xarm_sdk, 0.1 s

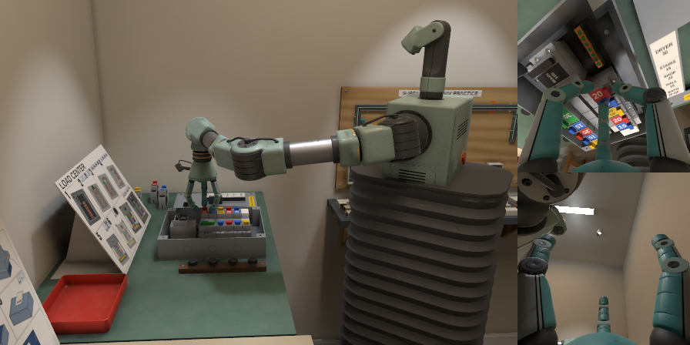R 205 -203 345, -1 15 99, 90 -43 7, 142, tips 0 -82 147, 71 41 147, -71 41 147. L 612 288 98, 0 0 -100, 60 -80 0, 35, tips 0 24 146, 22 -12 146, -24 -14 147. Base. Camera -259 1302 604, 52 -80 -29, -84 -55 1
right.set_servo_cartesian([205.3, -203.3, 345.0, 4.3, -7.7, -116.2])
right.set_gripper_position(850)
right.move_thumb(0.0, -81.9, 146.6)
right.move_index(70.8, 40.9, 146.7)
right.move_middle(-70.8, 40.9, 146.7)
left.set_servo_cartesian([611.6, 288.3, 98.2, 180.0, 0.2, 36.7])
left.set_gripper_position(211)
left.move_thumb(0.0, 23.8, 146.0)
left.move_index(21.9, -12.5, 146.2)
left.move_middle(-24.2, -14.1, 147.3)
base.move(0.0, 0.0, 0.0)

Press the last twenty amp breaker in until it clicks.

right.set_servo_cartesian([205.2, -203.4, 344.9, 4.3, -7.7, -116.2])
right.move_thumb(0.0, -81.8, 146.7)
right.move_index(70.7, 40.8, 146.8)
right.move_middle(-70.7, 40.8, 146.8)
left.set_servo_cartesian([629.0, 301.4, 91.7, 179.9, -0.1, 37.3])
left.set_gripper_position(207)
left.move_thumb(0.0, 24.8, 146.0)
left.move_index(21.9, -12.6, 146.2)
left.move_middle(-22.7, -13.1, 146.1)
base.move(0.2, 0.0, 0.0)
